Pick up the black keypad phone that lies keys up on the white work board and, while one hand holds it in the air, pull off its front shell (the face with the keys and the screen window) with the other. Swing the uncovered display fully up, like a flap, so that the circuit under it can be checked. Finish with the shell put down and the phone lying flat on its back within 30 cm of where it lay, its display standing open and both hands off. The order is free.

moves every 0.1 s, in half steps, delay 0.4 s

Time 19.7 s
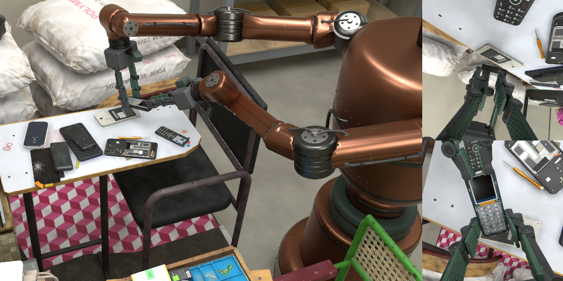C540 R460754602519597489448500415046e533699634 L479747590430557543448501415014e580702491

L493496503
L494492501
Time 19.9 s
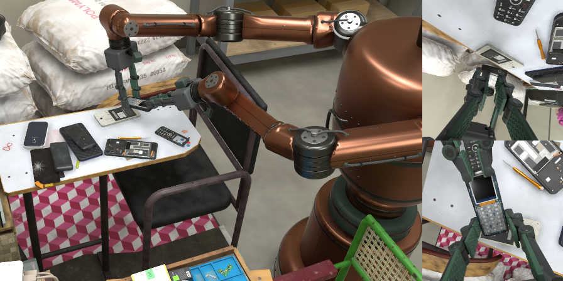C540 R460754603519597489448500415046e533699634 L479748591430557543448501415014e580702492

L493488503
L493484503e495484507
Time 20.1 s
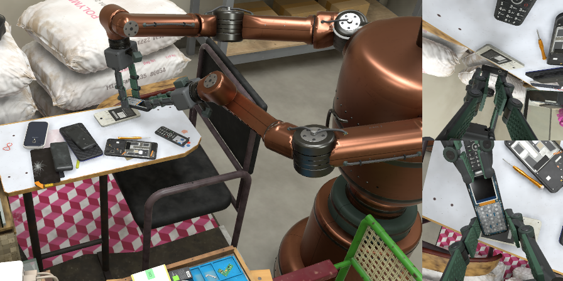C540 R459754603519598489448500415046e533699634 L478748591430557543448501415014e580702493

L489482505
L488480506
